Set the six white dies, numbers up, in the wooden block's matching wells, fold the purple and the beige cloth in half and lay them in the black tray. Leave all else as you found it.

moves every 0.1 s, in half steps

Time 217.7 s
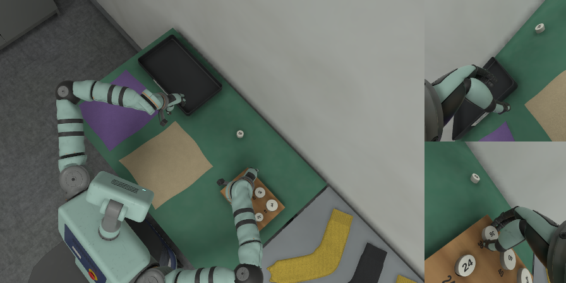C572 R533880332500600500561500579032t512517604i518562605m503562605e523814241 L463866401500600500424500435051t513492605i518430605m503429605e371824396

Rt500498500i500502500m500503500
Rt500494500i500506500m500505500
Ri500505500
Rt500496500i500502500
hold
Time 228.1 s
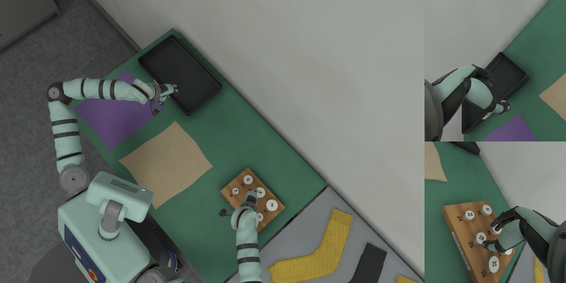C572 R531870309500600500543500590035t513515604i518562605m504563606e520816214 L456862409500600500424500435051t513492605i518430605m503429605e363824395

B498509500
B496517500
B495526500
L493498504500500498500 B494535500
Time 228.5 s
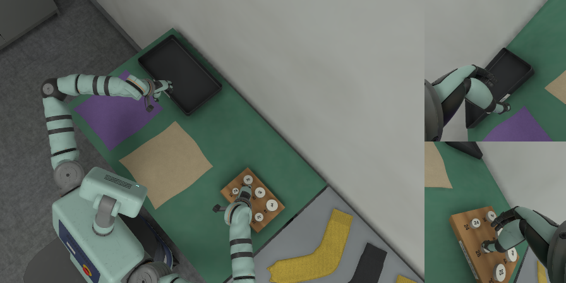C572 R524870314500600500543500590035t513515604i518562605m504563606e514816218 L449862414500600500424500435051t513492605i518430605m503429605e357824400

B492543500
B490550501
B489555501
B488560500
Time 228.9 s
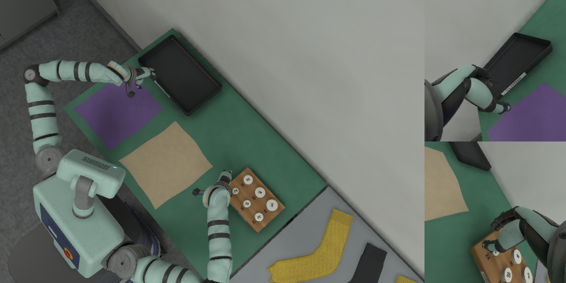C572 R506870328500600500543500590035t513515604i518562605m504563606e497816231 L431862429500600500424500435051t513492605i518430605m503429605e340824413

B487564500
B487566500
B487567500
B487567501
